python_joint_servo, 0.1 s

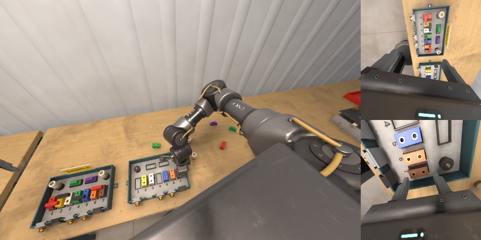R joints 73 21 -117 119 -68 -29 112, 340 -158 62, 0 0 -100, 96 -28 0, 59. L joints 132 52 -127 124 -74 19 -147, 430 371 372, 0 0 -100, 84 -54 0, 110. Torso joints 913. Base. Head -28 49. Camera 120 -36 756, 58 -32 -75, -48 -88 0
right.servo_j([1.280, 0.358, -2.042, 2.070, -1.179, -0.513, 1.961])
right.gripper.move(0.059)
left.servo_j([2.306, 0.908, -2.223, 2.156, -1.300, 0.333, -2.564])
left.gripper.move(0.110)
torso.move(0.913)
base.move(0.000, 0.000, 0.000)
head.move(-0.497, 0.851)

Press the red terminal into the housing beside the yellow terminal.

right.servo_j([1.309, 0.516, -2.042, 2.141, -1.165, -0.513, 1.972])
right.gripper.move(0.068)
left.servo_j([2.305, 0.905, -2.222, 2.159, -1.299, 0.333, -2.558])
